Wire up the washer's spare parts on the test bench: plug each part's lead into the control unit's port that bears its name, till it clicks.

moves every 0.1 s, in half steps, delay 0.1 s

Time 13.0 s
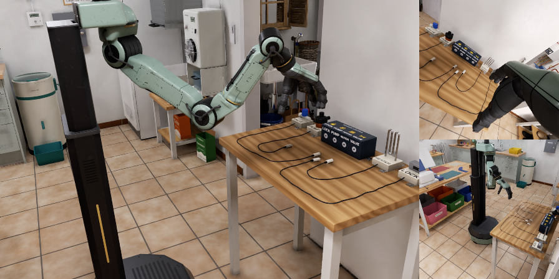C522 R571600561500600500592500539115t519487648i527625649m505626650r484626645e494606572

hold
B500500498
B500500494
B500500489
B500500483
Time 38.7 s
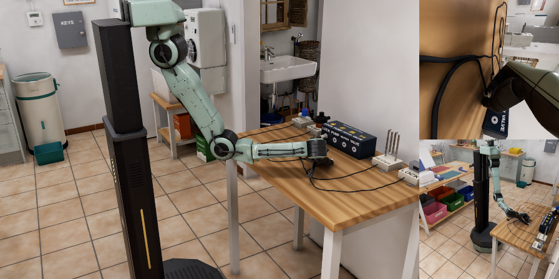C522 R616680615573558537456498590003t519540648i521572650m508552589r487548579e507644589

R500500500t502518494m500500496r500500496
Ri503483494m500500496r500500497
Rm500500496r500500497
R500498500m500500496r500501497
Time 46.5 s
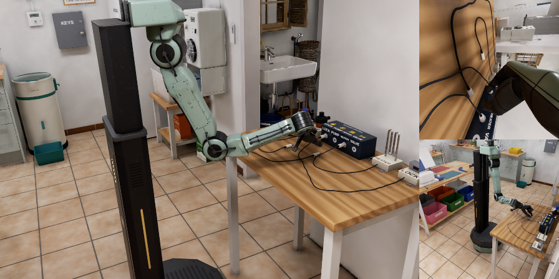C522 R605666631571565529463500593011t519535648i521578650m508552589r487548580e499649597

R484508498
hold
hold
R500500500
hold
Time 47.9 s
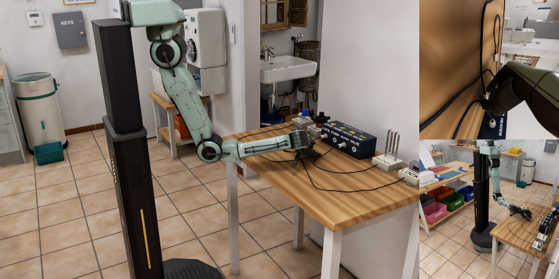C522 R606679632575557532462498592011t519535648i521578650m508552590r487548580e493651597

hold
Rt502500501
hold
Rt503499501
Rt502502500
Rt502505500i500497501
Rt502506500
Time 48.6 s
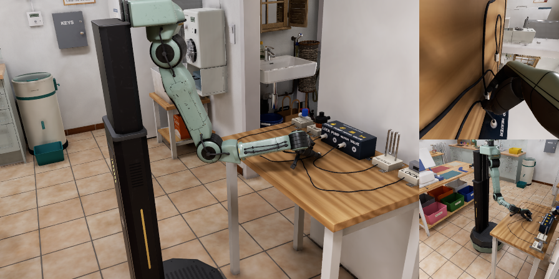C522 R606680632575557532462498592011t518535649i521578650m508552590r487548580e493651597

Rt502506500i500496500
Rt501507500i500494500
Rt502507500i501494500
Rt502504500i500497500
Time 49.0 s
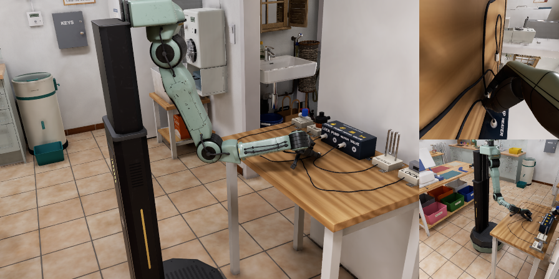C522 R606680632575557532462498592004t518540649i521574650m508552590r487548580e493651597

Rt503511497i502490497m500500499r500500499
Rt504520494i503482494m500499496r500500497
Rt504525491i504476491r500500496
Rm500500496
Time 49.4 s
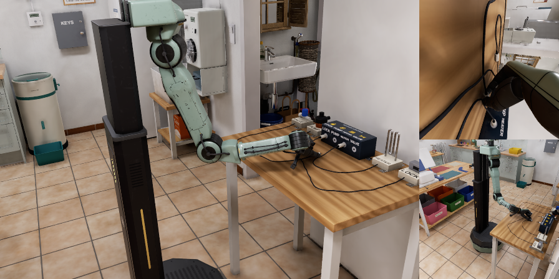C522 R606680632575557532462498592001t517542649i522572651m508552589r487548579e493651597

Rm500500496r500500496
Rm500500496
Rm500500496r500500497
R500500500m500500496r500501497
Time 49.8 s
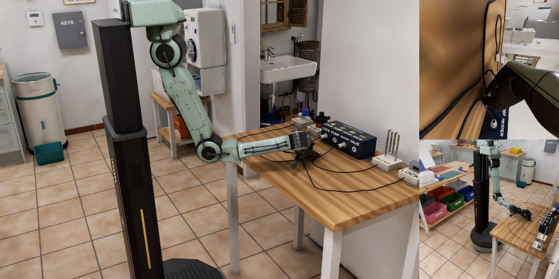C522 R606680632575558532462498592000t517543649i521571651m508552583r487548574e493651597

R500492500
R502478500m500500496r500501497
R507452497
R516432490500498500500m500501497r500501498
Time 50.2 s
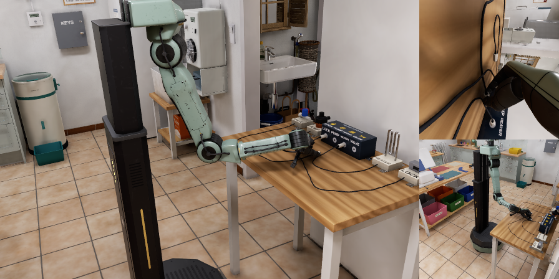C522 R606677632575558532462498592000t517543649i521571651m508552579r487549570e493651597

R538440475
R562462463502498500500m500502499r500502498
R576484455502496500500
R578498453
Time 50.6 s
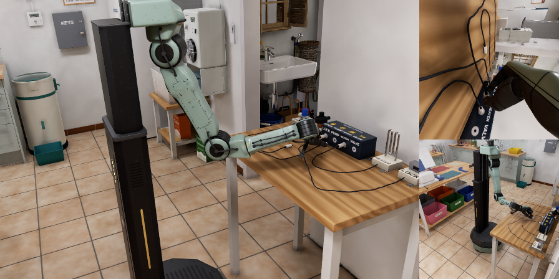C522 R614665627575557534460498592000t517543649i521571651m508553576r487551568e504646594

R576512467500498500500
R569524482
R551528496498500500500
R534526505
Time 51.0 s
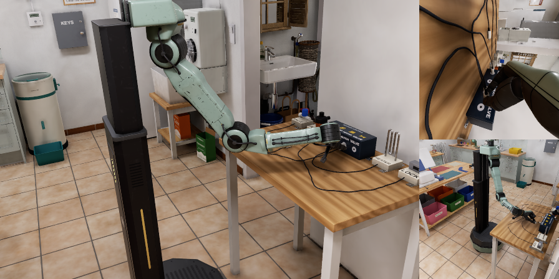C522 R631668620574557536458497591001t517543649i521571651m508554576r487552567e521636589

R517518507
R508508503
R502504502
hold
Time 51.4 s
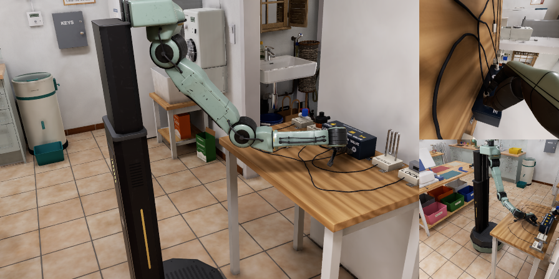C522 R636672621574558535458498591001t517543649i521571651m508554576r487552567e526632589

hold
hold
R506498503500502502500
R514498504
R515500506
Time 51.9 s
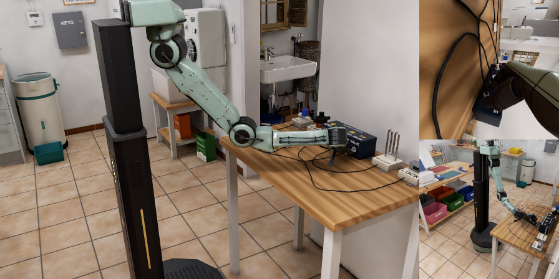C522 R637672621574558535459498591001t517543649i521571651m508554576r487552567e526632590

R513500506
hold
R504498501498500500500
hold
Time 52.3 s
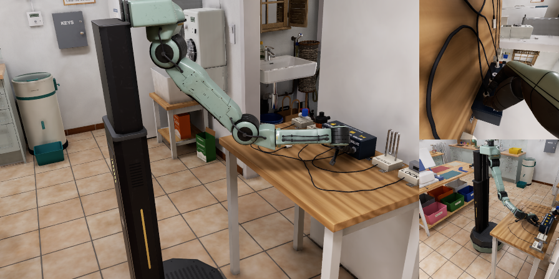C522 R639672622573558535459497591001t517543649i521571651m508554576r487552567e528630590

hold
R508498503499502504500t506534486i506467485r500500501
R513496506497502506500t508544478i508458477
R515496506497500504500i508457477
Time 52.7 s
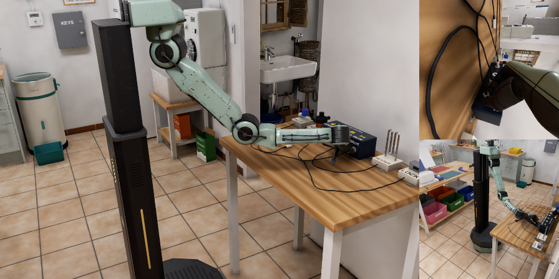C522 R640672622573560534459498591001t517543649i522571651m508554576r487552567e529629590

R517500507500498502500t508544478
R519502507500496500500r500500499
R521500507
R519500507500498498500
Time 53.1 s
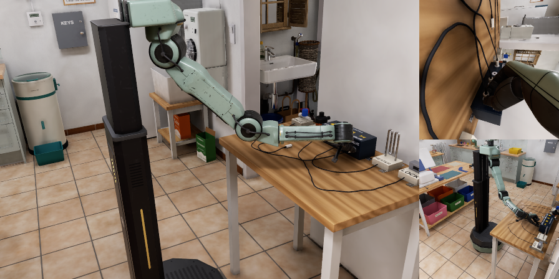C522 R641671623571562534458498591000t517544649i522571651m508554576r487552568e532626590

R519500507500498498500
hold
hold
R510502503500504498500
